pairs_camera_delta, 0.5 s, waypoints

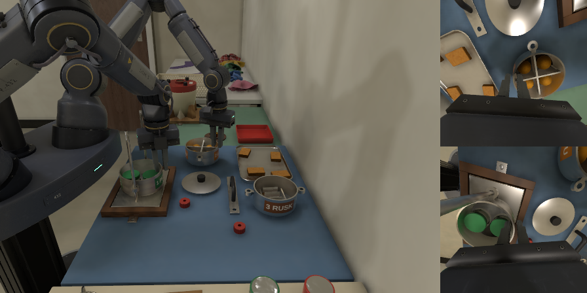R -174 59 825, -1 89 45, 94 -15 32, 14. L -11 -12 969, -1 89 45, -92 -18 35, 14. Base. Camera 502, 1 -89 -45

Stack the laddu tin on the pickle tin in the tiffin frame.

R: position x=+0 y=+0 z=+0 rotation rx=+0.0 ry=-0.1 rz=+0.1 | L: position x=+0 y=+18 z=+9 rotation rx=+0.2 ry=+0.2 rz=+0.5 | base forward=+0 left=+0 turn_left=+0.0
